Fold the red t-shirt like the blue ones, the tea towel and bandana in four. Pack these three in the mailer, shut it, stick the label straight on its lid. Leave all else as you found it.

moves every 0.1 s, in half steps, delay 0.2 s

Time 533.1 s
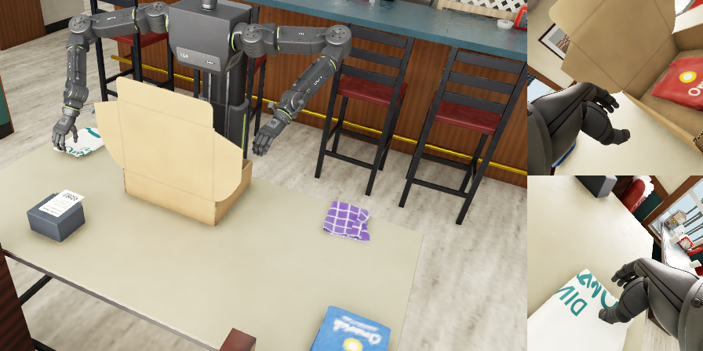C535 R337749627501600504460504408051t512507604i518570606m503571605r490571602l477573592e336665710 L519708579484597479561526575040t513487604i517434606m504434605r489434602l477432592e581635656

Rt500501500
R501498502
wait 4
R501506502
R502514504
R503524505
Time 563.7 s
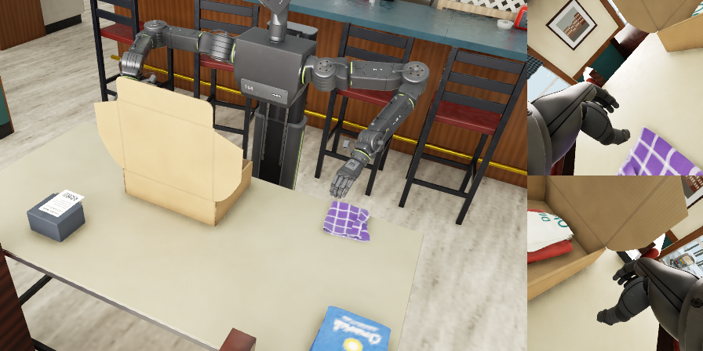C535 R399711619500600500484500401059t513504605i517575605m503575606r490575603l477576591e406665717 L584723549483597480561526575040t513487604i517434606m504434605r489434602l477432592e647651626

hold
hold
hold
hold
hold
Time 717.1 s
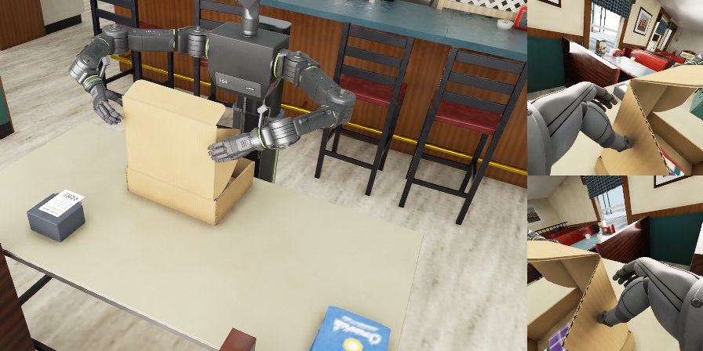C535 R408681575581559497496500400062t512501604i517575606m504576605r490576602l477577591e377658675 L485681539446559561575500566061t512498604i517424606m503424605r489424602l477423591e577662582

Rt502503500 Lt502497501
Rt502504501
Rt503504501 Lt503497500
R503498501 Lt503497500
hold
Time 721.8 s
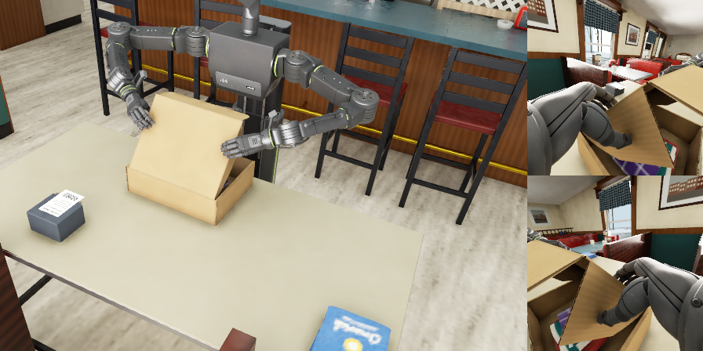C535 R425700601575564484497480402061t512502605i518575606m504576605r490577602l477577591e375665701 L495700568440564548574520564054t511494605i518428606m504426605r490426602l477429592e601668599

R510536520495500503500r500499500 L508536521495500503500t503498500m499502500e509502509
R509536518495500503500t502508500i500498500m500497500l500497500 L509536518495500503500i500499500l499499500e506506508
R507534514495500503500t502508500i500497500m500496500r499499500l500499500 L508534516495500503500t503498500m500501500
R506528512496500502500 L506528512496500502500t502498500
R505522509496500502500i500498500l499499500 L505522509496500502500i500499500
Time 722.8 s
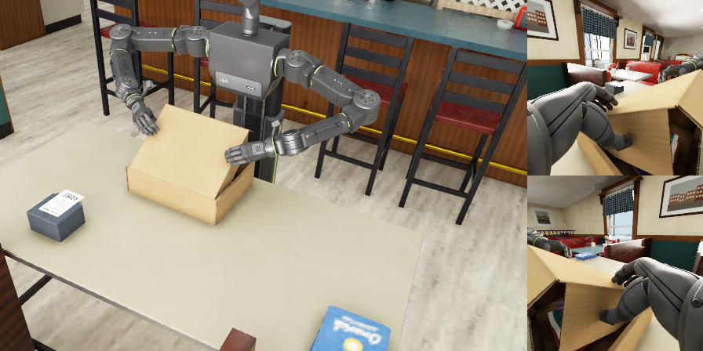C535 R427710606573566480498472404053t510506604i518569606m504573605r490576602l477572591e375669706 L497710573438566543573528562057t511497604i518427606m504427605r490425602l477429592e605671603

R501502502i500501500l500499500
hold
Lt502498500i500498500m500497500r500499500l500499500
Rt503503501i500501500l499499500 L499500503l500494499
R497498504
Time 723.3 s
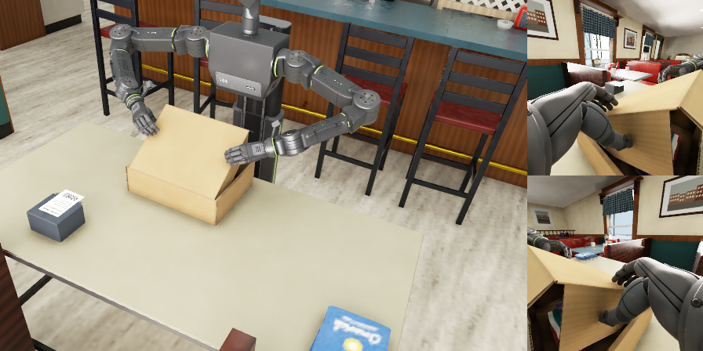C535 R427710606573566480498472404055t510504604i518571606m504573605r490576602l478571591e375669706 L497710573438566544573527562057t511497605i518427606m504428605r490425602l477429592e605671603

R489496505 Lt502498500
R473490509l500498500
R459484512t503502500
R460476500499492507500
R469474484497484517500t501498500i500504500m500503500l500507500
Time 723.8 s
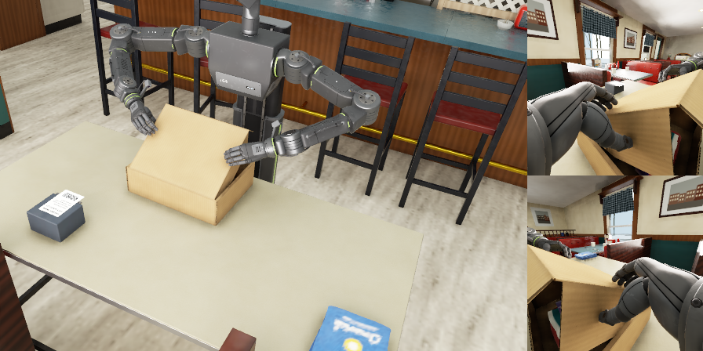C535 R424709607573566480498473404054t512506605i518571606m503572605r490576602l477570591e376669708 L497710573438566544573527562060t512497604i518425606m504425605r490424602l477423591e605671603

R479472463495474525500t500497500m500504500l500508500e492490453
R484474450493470530500
R485476440493468530500
R487480435494470532500
R489484434493470530500
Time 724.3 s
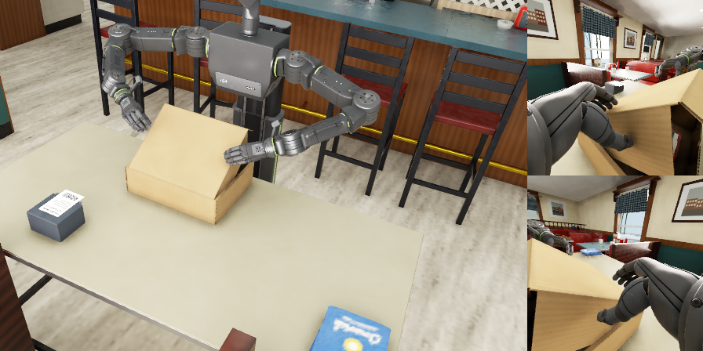C535 R419705602566574488515471406059t512504605i518575606m503575605r490576602l477577591e375668702 L497710573438566544573527562060t512497604i518425606m504425605r490423602l477423591e605671603

R491488435493470530500
R500494435493470530500
R513500433493470530500
R526504428493470530500
R536508426493470530500e531488392
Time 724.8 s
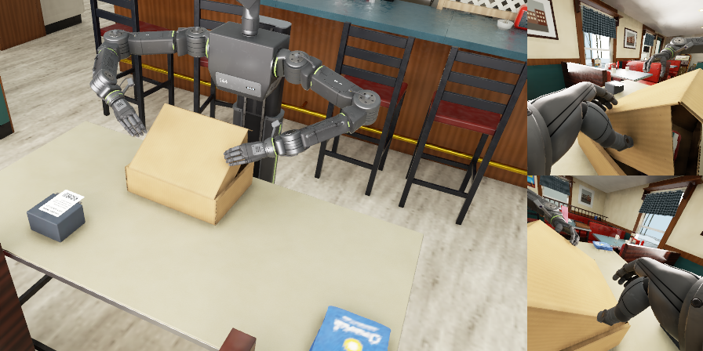C535 R417703589551586497541473413059t512503605i518575606m503576605r490576602l477576591e375667685 L497710573438566544573527563060t512498604i518425606m504425605r490423602l477423591e605671603

R543512426493472530500
R549514428492472529500
R552516431492474529500
R553516433493474526500
R554518434494474528500
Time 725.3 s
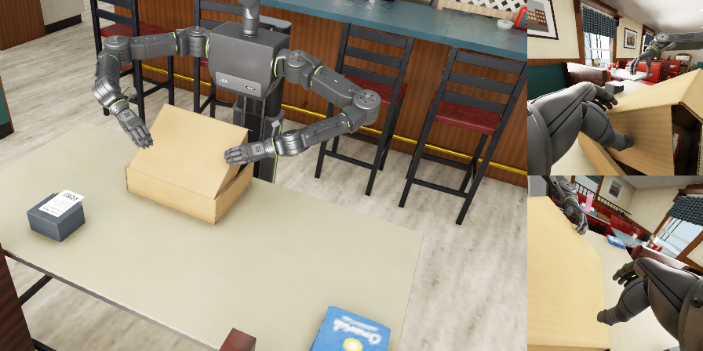C535 R424706574533594502562480425059t512503605i518575606m503576605r490576602l477576591e381665664 L497710573438565544573527563060t512498604i518425606m504425605r490423602l477423591e605671603

R556522438494472528500
R557526440493474526500e567496416
R559532443493478522500e568500423
R558536446494482519500
R555542450495484516500
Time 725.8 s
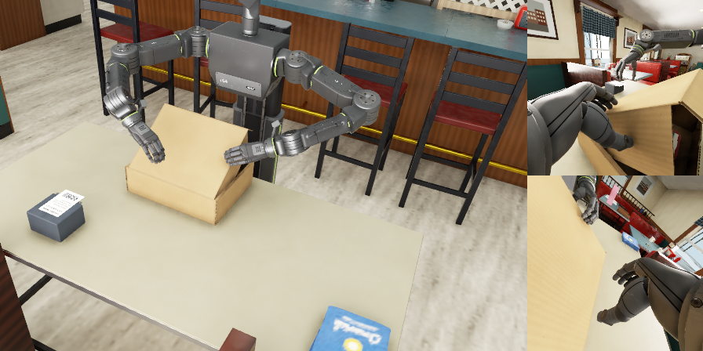C535 R435711559513599503579491440059t512503605i518575606m503576605r490576602l477576591e395665643 L498710573438565544573527563060t512498604i518425606m504425605r490423602l477423591e605671603

R552548453496486513500
R549556459496488513500
R543566469496488513500
R533572481496490511500
R523574493497492508500
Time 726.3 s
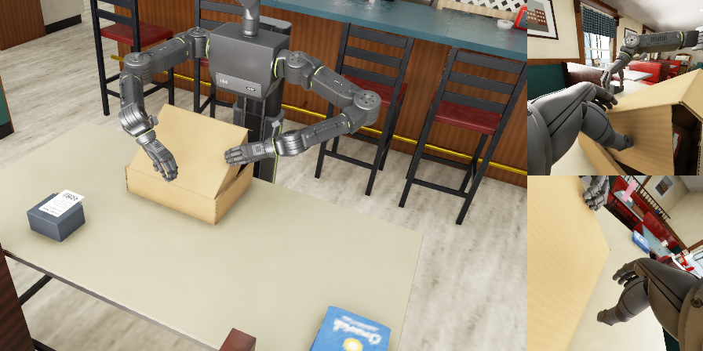C535 R444720550504600501585497448059t512503605i518575606m503576605r490576602l477576591e407668633 L498710573438565544573527563060t512498604i518425606m504425605r490423602l477423591e605671603

R514568502
R509554504e521524496
R504538507
R501522506
hold
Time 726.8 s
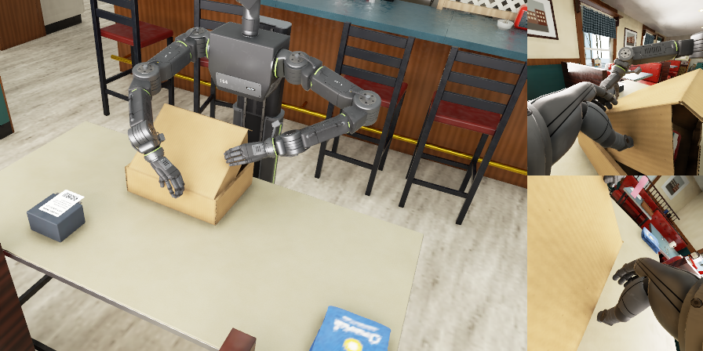C535 R449734548500600500587500451059t512503605i518575606m503576605r490576602l477576591e415675629 L498710573438565544573527562060t512498604i518425606m504425605r490423602l477423591e605671603

hold
hold
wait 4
R498498505
hold
hold
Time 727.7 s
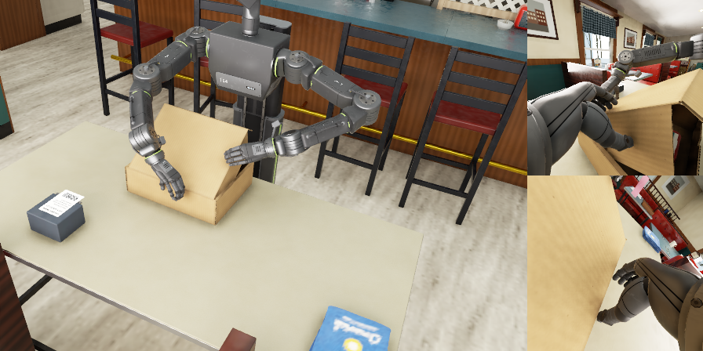C535 R449736549500600500587500451059t512503605i518575606m503576605r490576602l477576591e415676629 L498710573438565544573527563060t512498604i518425606m504425605r490423602l477423591e605671603

hold
R499498503 L499498503
L504498503
L509494500
L513492500
L518490500
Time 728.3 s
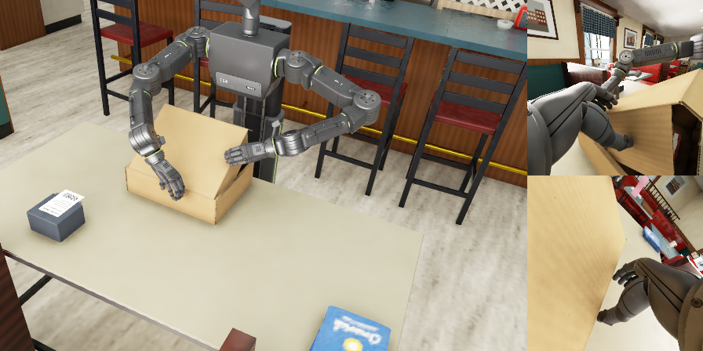C535 R448736549500600500587500451059t512503605i518575606m503576605r490576602l477576591e415676629 L498710573438565544573527563060t512498604i518425606m504425605r490423602l477423591e605671603

L520490499t500501500i500499500
L518492500t500501500
L512494501
hold
hold
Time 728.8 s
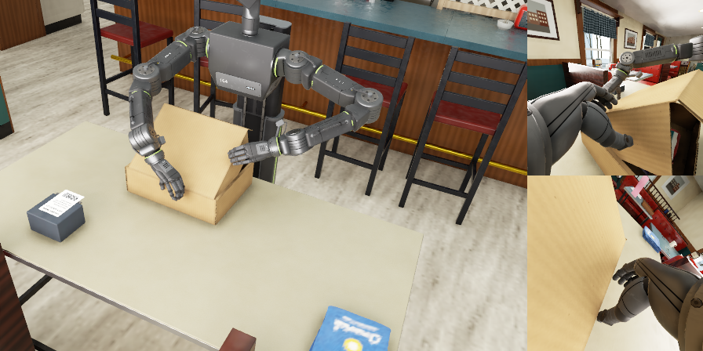C535 R448736549500600500587500451059t512503605i518575606m503576605r490576602l477576591e415676629 L501709572438565544573527563060t513497604i518425606m504425605r490424602l477423591e607670605

hold
hold
L499498503
hold
L496498502
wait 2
L499498503
hold
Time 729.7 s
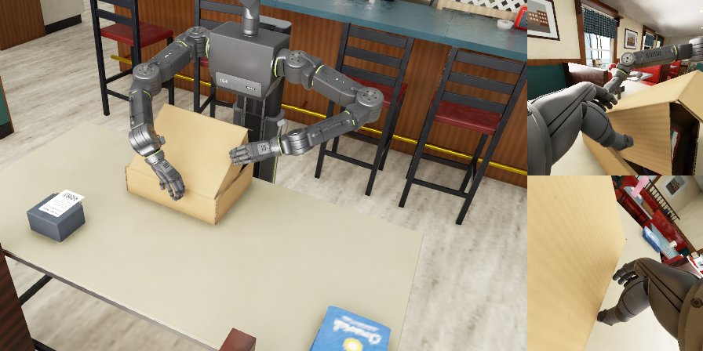C535 R448736549500600500587500451059t512503605i518575606m503576605r490576602l477576591e415676629 L502709572438565544573527563060t513497604i518425606m504425605r490424602l477423591e607670605

hold
R497498504
R496498505500502500500 L496498502 B499499502
R491498505 L493498499 B499499504
R487498505500504500500 L487498497500502500500 B498498506
R482498505 L485498497500504500500 B498498508
R479498504500506500500 L481498494500506500500 B497497511
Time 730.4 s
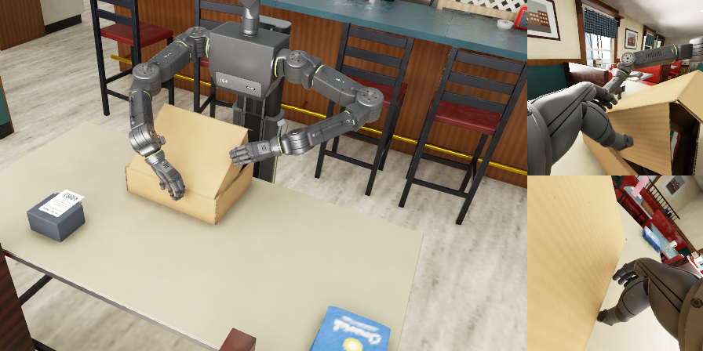C535 R449735549500600500587500451059t512503605i518575606m503576605r490576602l477576591e415676629 L502708572438565543573527563060t513497604i518425606m504425605r490424602l477423591e607670606

R473498505500506500500 L477498494500506500500 B496496513
R471498504500508500500 L475498490500508500500 B495495514
R464498505497508499500 L470498490500508500500 B495495516
R462498506497508499500 L469498487500508500500 B495495518
R458498506500510500500 L465500484500510500500 B495494519
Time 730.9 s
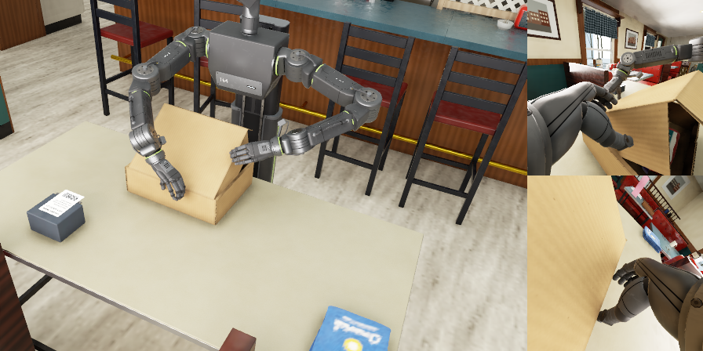C535 R449735549500600500587500451059t512503605i518575606m503576605r490576602l477576591e414676629 L502708573438565544573527563060t513497604i518425606m504425605r490424602l477423591e606672609

R455498505500510500500 L462498483498510501500 B494494520
R451498505500512500500 L460498482497510499500 B493493522
R449498506500512500500 L458498483497510499500 B493493523
R449498506500512500500 L457498482500512500500 B493493524
R446498505500512500500 L454498481500512500500 B493493525
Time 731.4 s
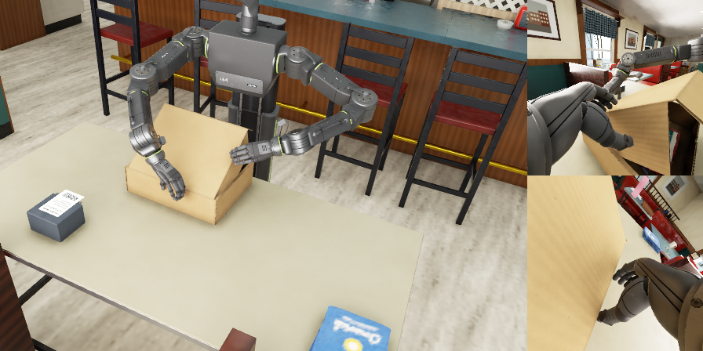C535 R449736549500600500588500452059t512503605i518575606m503576605r490576602l477576591e412676629 L502709572438565543572527563060t513497604i518425606m504425605r490424602l477423591e604674613

R446500505500512500500e477494512 L453498479500512500500 B493492525
R445498506500514500500 L453498479500512500500e449508457 B493492525
R443498507500514500500 L452498480500512500500e449504457 B492492526
R443498507500514500500 L453498479500514500500 B492492526
R445498506500514500500 L454498481497512499500 B493492525
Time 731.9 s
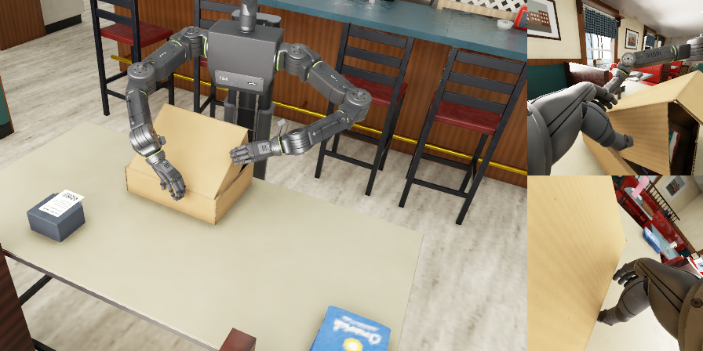C535 R449736549500600500587500452059t512503605i518575606m503576605r490576602l477576591e410675628 L502709572438565544572527564060t513497604i518425606m504425605r490424602l477423591e599676619

R445498506500512500500 L453498479497512499500 B493492525
R444500504500512500500 L453498479499512498500 B493493525
R446498505500512500500 L456498480500512500500 B493493524
R449496506500512500500 L460498482500512500500 B493493522
R454498506500512500500 L462500483500510500500 B493493521
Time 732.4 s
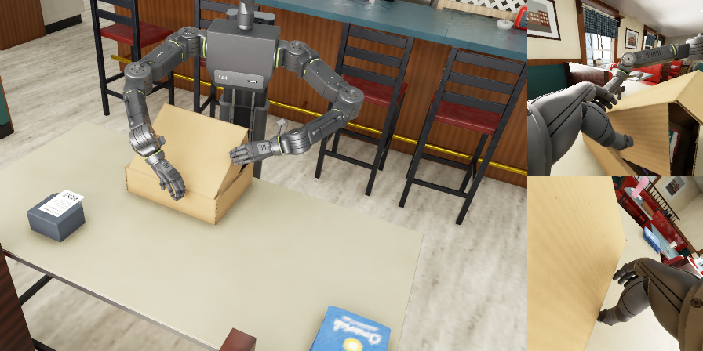C535 R449736549500600500588500452059t512503605i518575606m503576605r490576602l477576591e408675628 L502708572438565543573527563060t513497604i518425606m504425605r490424602l477423591e594677623

R455498505500510500500 L462500483500510500500 B494494520
R460500505500510500500 L465498484498510501500 B495494519
R462500504500510500500 L468498485498508501500 B495495517
R466500504500508500500 L471498488498508501500 B495496516
R469498505500508500500e488494506 L475498490500506500500 B496496514
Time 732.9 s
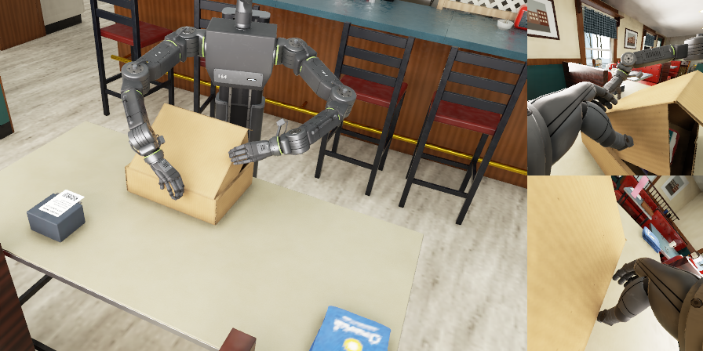C535 R448736549500600500587500451059t512503605i518575606m503576605r490576602l477576591e405675627 L501709572438565544573527563060t513497604i518425606m504425605r490424602l477423591e587679628

R474496506500506500500 L478498493500506500500 B497496512
R478498505500506500500 L481498494 B497497509
R481498503 L483500493499504498500 B498498507
R487498502 L491498496 B498498506
R492496502498502501500 L495498498
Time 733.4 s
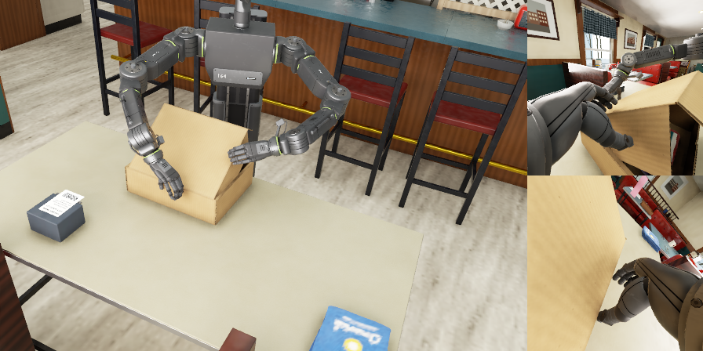C535 R447736549500600500587500451059t512503605i518575606m503576605r490576602l477576591e404674627 L501708572438565544573527563060t513497604i518425606m504425605r490424602l477423591e584680630

hold
hold
hold
R502498504 L504494503499500498500t500501500i500499500m500499500r500499500l500499500
R502498504 L506486504t500505500i500495500m500495500r500495500l499495498
L512472505497502495500e505492502
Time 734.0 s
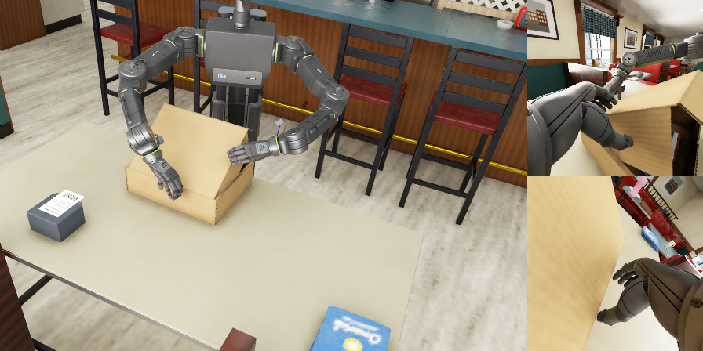C535 R447735549500600500587500450059t512503605i518575606m503576605r490576602l477576591e403673627 L500708572439566544573527563060t513497604i518425606m504425605r490424602l477423591e582679630

R504498503 L517458507495502491500e510486502
R506498504 L520446512492504488500l500498499e517470503
R506498504 L518436518490504485500e523456506
R506498504 L515432529489504483500
R505498504 L510432537491504482500
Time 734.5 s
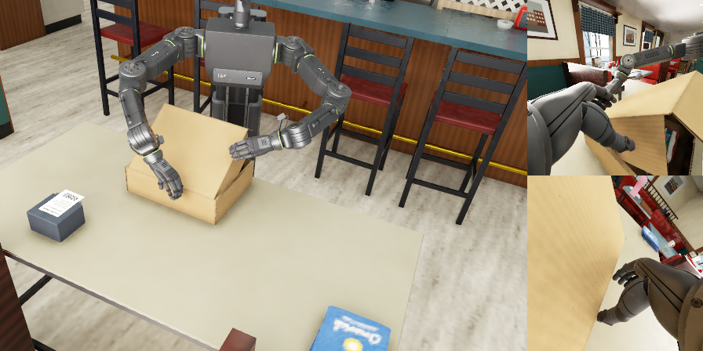C535 R447735549500600500587500450059t512503605i518575606m503576605r490576602l477576591e403673627 L503703572442569543575525561069t512502604i518420606m504420605r490419602l477421590e584677631

R505498504 L507436546491506482500
R505498504 L503440550491506482500
R506498504 L493452557488506481500
L482464561487506480500
R506498504 L466478562490506480500
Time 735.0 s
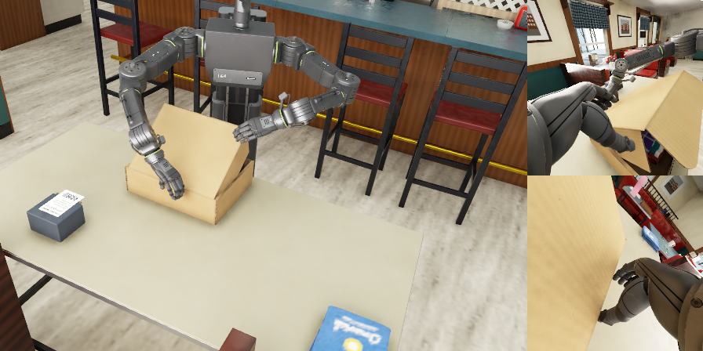C535 R448735549500600500587500450059t512503605i518575606m503576605r490576602l477576591e403673627 L505691579452578539579520557070t513502604i518420606m504420605r490419602l477421590e590667633

L455486557492504484500
R504498503 L447492554493504486500e487464491
L440496551494504488500
R504498503 L439496547494504488500
L436496546495504489500
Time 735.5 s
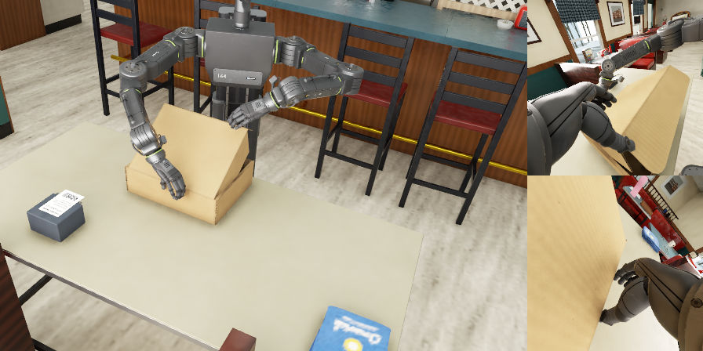C535 R449735550500600500587500450059t512503605i518575606m503576605r490576602l477576591e403673627 L498686591464587534583513553070t513502604i518420606m504420605r490419602l477421590e591657634

R505498504 L436500542493502490500
L435506540494502492500
R504498503 L438518536494502492500
R504498503 L442530532
L451538527497502495500e463490481
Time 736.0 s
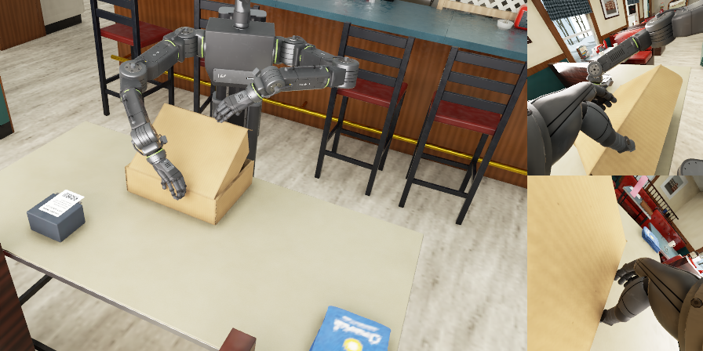C535 R450735550500600500587500450059t512503605i518575606m503576605r490576602l477576591e403673627 L487686598471590532585509551070t513502604i518420606m504420605r490419602l477421590e586653630

R504498503 L460538523e467494483
R504498503 L471532517498500496500e473496487
L480524513
hold
hold
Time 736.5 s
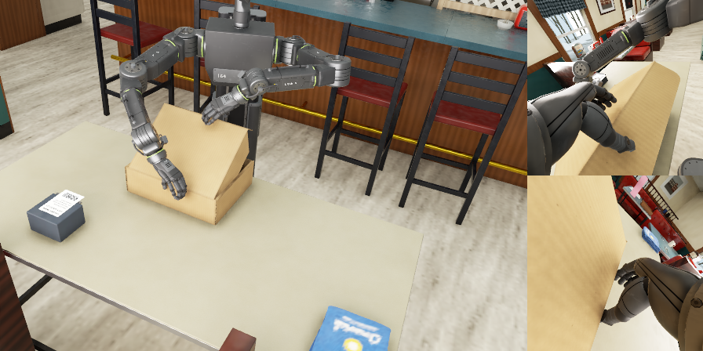C535 R450735550500600500587500450059t512503605i518575606m503576605r490576602l477576591e404673627 L477693603475592530586507550070t513502604i518420606m504420605r490419602l477421590e579651627

R502498504
hold
hold
hold
hold
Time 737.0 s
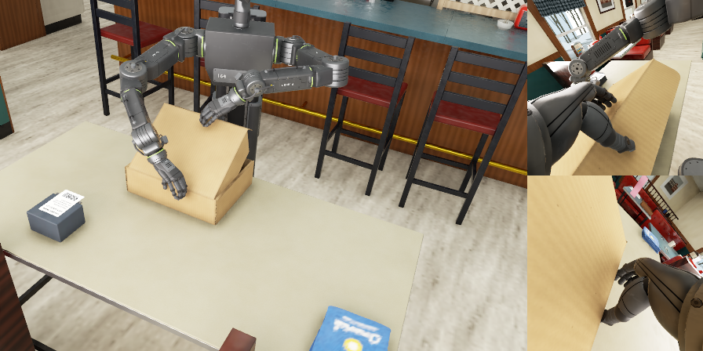C535 R450735550500600500587500450060t512503605i518575606m503576605r490576602l477576591e404673627 L475695604475592530586507551070t513502604i518420606m504420605r490419602l477421590e577651626

R504498503 L504500503
Rt501499500 L505500504
hold
R504498503
Rt501500500
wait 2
L501500502498500501500
Rt502501500 L502502504496500502500
L502508504495500503500
L503512505490500503500
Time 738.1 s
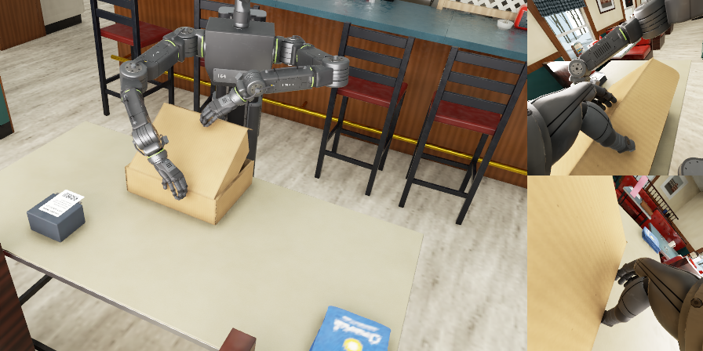C535 R451735550500600500587500450061t512502604i518575606m503576605r490576602l477576591e404673627 L476695604475592530586507550070t513502604i518420606m504420605r490419602l477421590e578651626

Rt502501500 L503518505488500504500
R502498504 L503522505487500505500
L503524505486500507500
Rt502501500 L503524505486500507500
L503524505486500507500
